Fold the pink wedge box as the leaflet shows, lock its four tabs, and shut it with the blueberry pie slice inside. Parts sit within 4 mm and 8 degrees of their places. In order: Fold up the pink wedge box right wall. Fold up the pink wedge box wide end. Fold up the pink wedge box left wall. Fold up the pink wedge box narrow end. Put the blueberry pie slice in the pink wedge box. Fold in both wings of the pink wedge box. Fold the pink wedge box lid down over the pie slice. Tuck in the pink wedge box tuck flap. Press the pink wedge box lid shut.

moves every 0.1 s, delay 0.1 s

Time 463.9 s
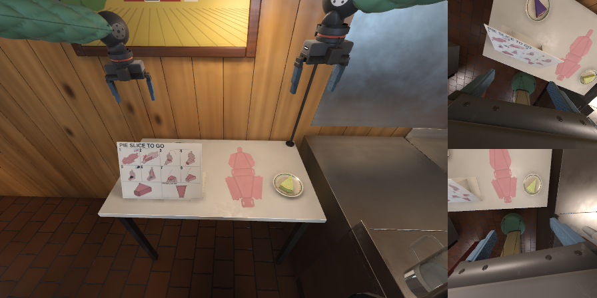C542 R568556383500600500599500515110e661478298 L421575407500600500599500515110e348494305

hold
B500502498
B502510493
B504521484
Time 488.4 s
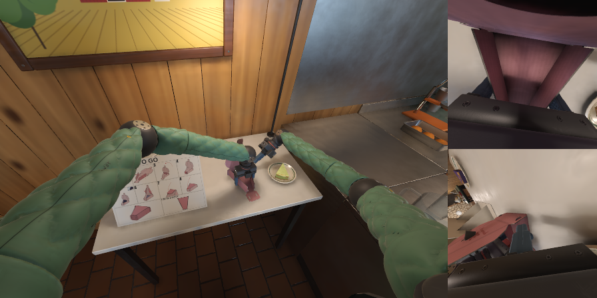C542 R549690433429568480565573520000e632628331 L530704411500600499595500532087e434582357

R512500457526506500500e554504444 L498490499
R511500456526505500500 L498487499
R510501456525505500500 L499483499
R509502457525505499500 L500481499
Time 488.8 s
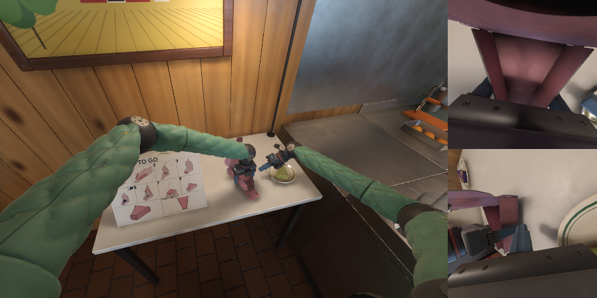C542 R553691418430571507567563538000e655626307 L529699411500600500595500532087e433579358

R506505457524507497500 L500480499
R502506458524508495500 L499481499
R499506461521508495500 L499485499
R498506465518507495500 L499488499
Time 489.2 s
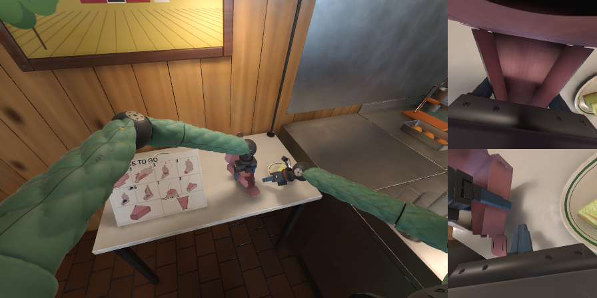C542 R555694402436568537575544549000e668621288 L529693412500600500595500532087e431575359

R494505469516507496500 L499490499e508499501
R486506470515506496500 L499492499
R478506469514506497500 L500493499
R473504476509504498500
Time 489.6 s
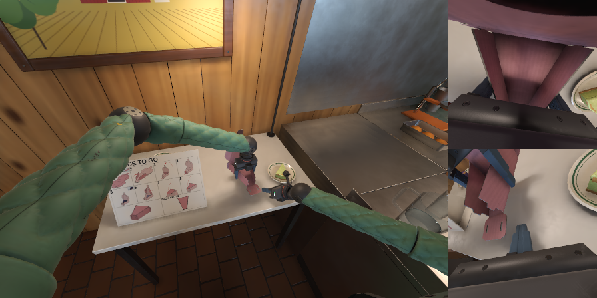C542 R549697389444560557582529549000e667632271 L529689412500600500595500532087e430573360

R471502485
R477499495 L499505499
R487498500501500500500 L499514500
R494496503501500501500 L499520499
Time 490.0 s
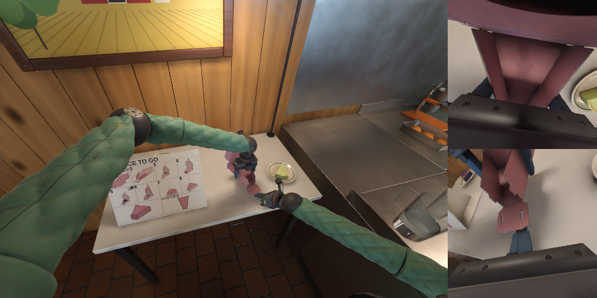C542 R542697387445559559582527549000e660642267 L530692412500600499595500532087e432575360

R495495505502500502500 L500520499
R494494506 L500518498
R493495507502500501500 L499516498e513516497
R493496508502500502500 L498512499
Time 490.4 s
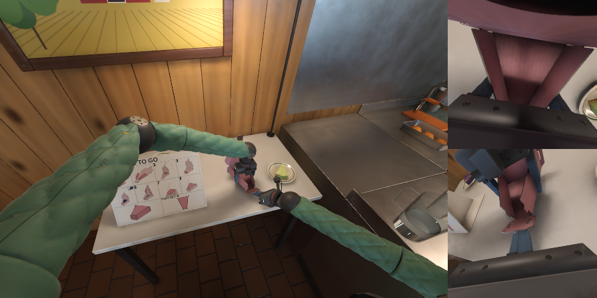C542 R540696390444557560582528550000e658643268 L529701412500600499595500532087e434581358

R494497508502500502500 L499509498501500500500
R496498507 L499506498
R496498507 L499503499
R496498506
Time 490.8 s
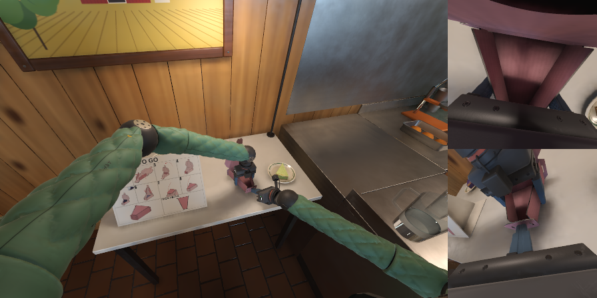C542 R538696393443555561581529550000e657645270 L529704412500600500595500532087e435583358

R496498506
R497499503
hold
hold
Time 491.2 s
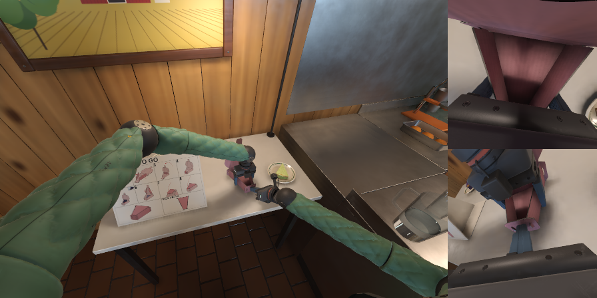C542 R538696395443555561581529551000e656645271 L529704412500600500595500532087e435583358

R501498495
R503497490 L500499497500500500520
R503498490
hold
hold
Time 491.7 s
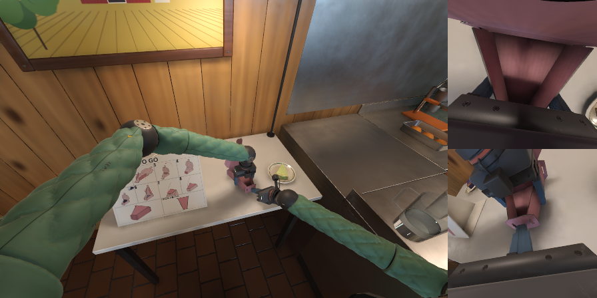C542 R539695392443555561581529550000e657645269 L530704412500600500595500532107e435583358

R499498499 L499497499
R501497495 L499488499500499500500
R504495490499500499500 L500474499500498500500
R506494488 L500458498500497500500e496478504
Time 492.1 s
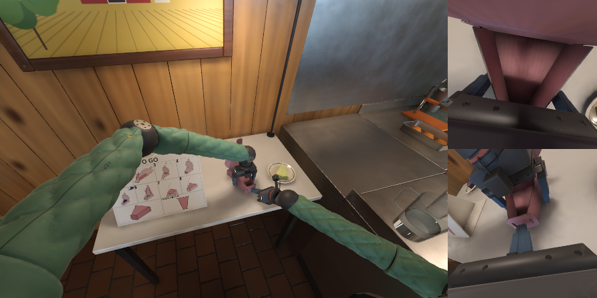C542 R539695391443555561581529550000e658644268 L530702412500600500595500533107e433580358

R505495489 L499448496500496500500e494471505
R502497492 L494444495500496500500e488469504
L488445493500496500489e482470502
R499499499 L479450489e476470500
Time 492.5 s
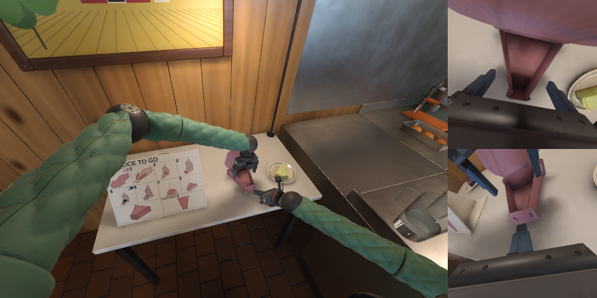C542 R541693388443556561582529550000e660642266 L528681411500600500593500538107e425565360

L472454486499499500479e472469498
L468455483e468471496
Re500500507 L468457483499500500490e467475494
L466456486500501500500e466476492
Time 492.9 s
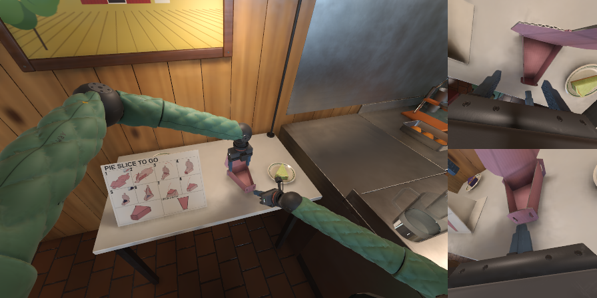C542 R541694388443556561582529550000e660642266 L518663405500600500592500539076e410550358

L465458492500503500495e469476491
L463463505500507500500e472483491
L462469520499511500500e476493492
L465480533499514501500e487503496
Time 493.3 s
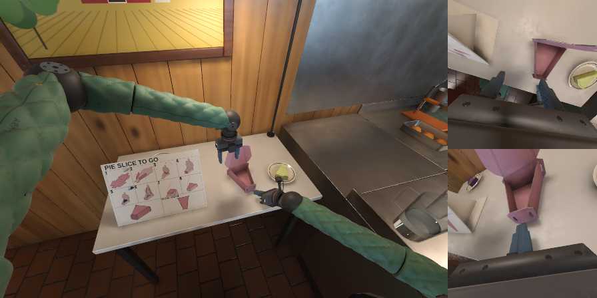C542 R542694388443556561582529550000e661642267 L504647405500600501594500533071e397541354

L467486543500517501500e495507499
L470492545500518500500e500511501
L470493545500518500500e503512502
L466497542500521500500e503513502
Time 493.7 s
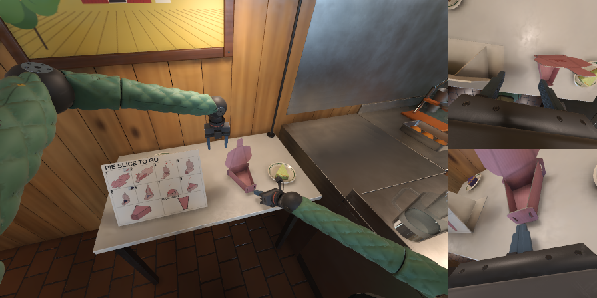C542 R542694388443556561582529550000e661642266 L491642422500600500600500509071e394543353

L462502537501524500500
L458508529501526500500
L456515519501528500500
L455520513501529500500e488523496
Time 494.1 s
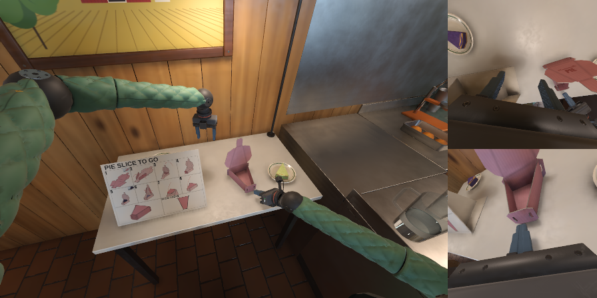C542 R542693388443556561582529550000e661642266 L475644437500600500597500475071e388548351

L454523509500529500500e489520496
L456522507500529500500
L456523506500529500500
L457522507501529500500
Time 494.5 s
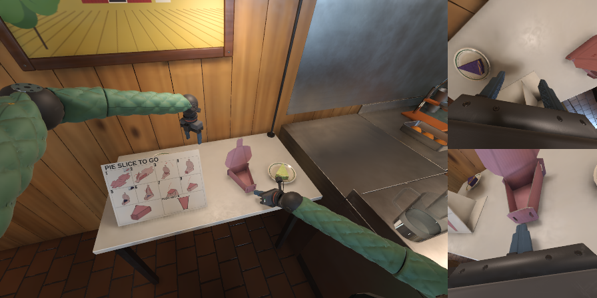C542 R542693388443556561582529550000e662641266 L457654441500600499578499437071e381555347

L456522507501529500500e493521496
L455524507501530500500e495521497
L455522508501529500500e497521498
L456523506500529501500
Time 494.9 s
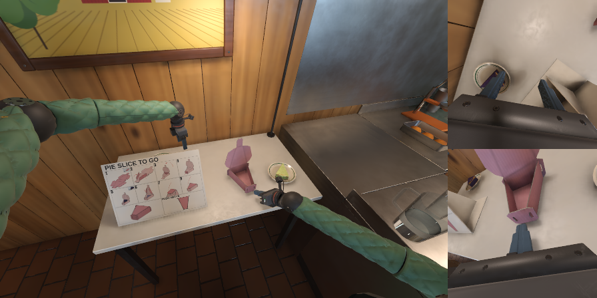C542 R542693388443556561582529550000e662642266 L439663445500600500546500411071e375561344

L455522507500529501500
L456522507501529500500
L456523507501529500500e502524498
L456522507501529500500e505522500
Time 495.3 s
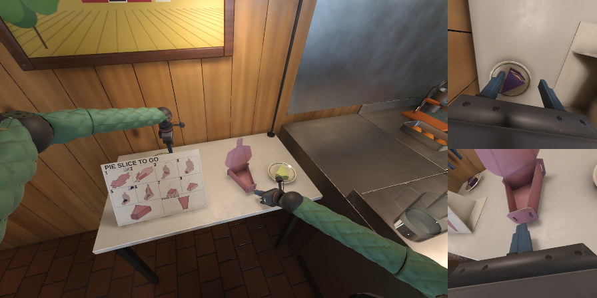C542 R542693388443556561582529550000e662641266 L421673448500600500506500400071e371569341

L458521506500527500500e508523501
L465518504500523500500e508523501
L475512503501517500500e509518503
L486505502501509500500
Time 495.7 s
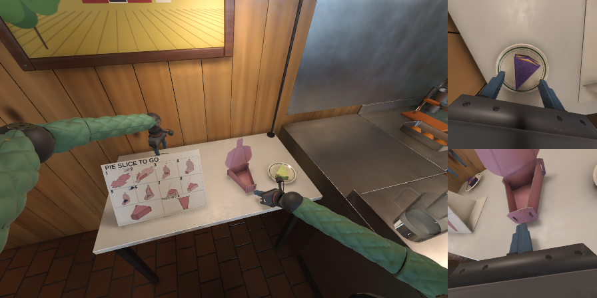C542 R543694388443556561582529550000e662641266 L406682451500600500470500405071e371575339

hold
hold
hold
hold
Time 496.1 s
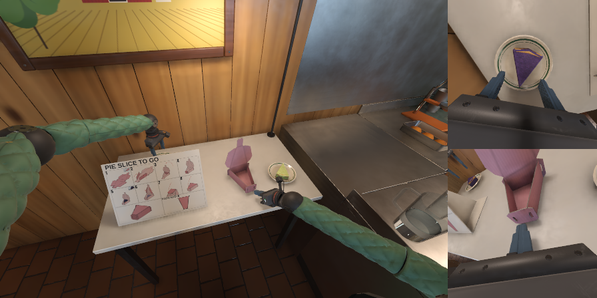C542 R543694388443556561582529550000e662641266 L404683452500600500466500406071e371575339

hold
L500506498500500500497
L501513497500500500494
L502520496
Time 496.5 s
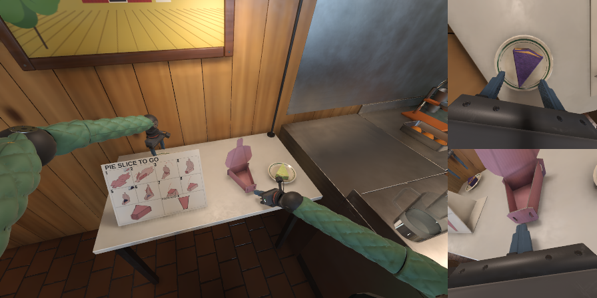C542 R543694388443556561582529550000e662641266 L404686451500600500466500406065e372577340

L502522497
L501521497
L500515498500500500494
L499507498
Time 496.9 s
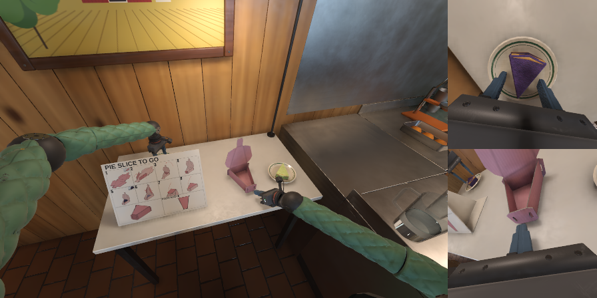C542 R543694388443556561582529550000e662641266 L405695451500600500466500406059e375583340

L499503498
hold
hold
L500498499501499500479
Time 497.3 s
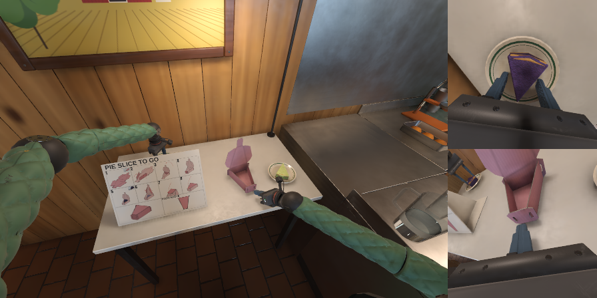C542 R543693388443556561582529550000e662641266 L405696451500600500466500406059e375584340

hold
L499498498500500500500
hold
hold
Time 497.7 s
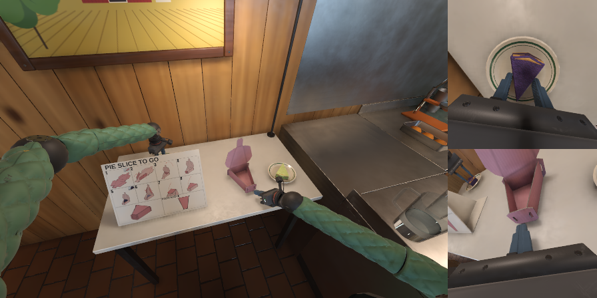C542 R542694388443556561582529550000e662641266 L405696451500600500466500406040e375584340

hold
L500487499e508497505
L501474498500499500500e503488505
L506458498500495500500e498481503
L515453495500490500500e498478503
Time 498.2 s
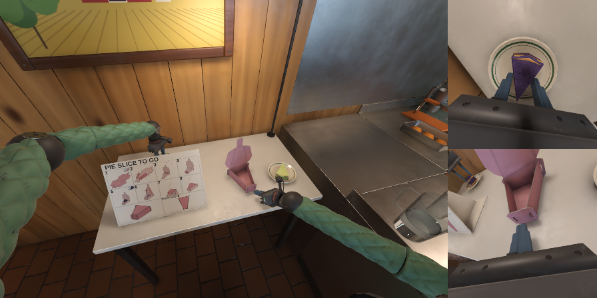C542 R542694388443556561582529550000e662641266 L405690450500600500467500405039e372577339

L527456494500482500500e503480505
L537465492500475500500e510484509
L543473491500471500500e514489510
L543475491500471500500e516488511
